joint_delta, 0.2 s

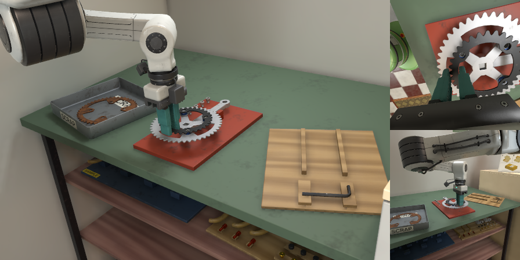R joints -88 81 106 125 -73 -82 37, 611 135 69, 0 0 -100, 97 24 0, 18. Torso joints 524. Base. Camera 131 -680 575, 49 72 -48, 80 -60 -9

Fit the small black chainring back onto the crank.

R500500500494496500505482 B500500500
